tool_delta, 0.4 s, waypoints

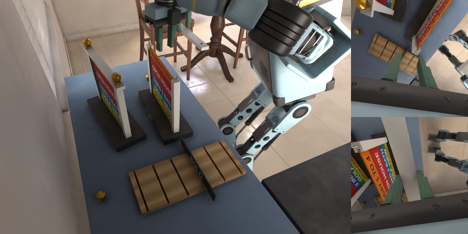R 30 404 906, 1 100 0, 90 0 44, 29. L -31 353 674, -5 100 -1, 75 5 66, 33. Base. Camera 761, 0 70 72, 100 0 0

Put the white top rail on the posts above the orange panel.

R499496501499500500471 L499496502499500500500 B551551485
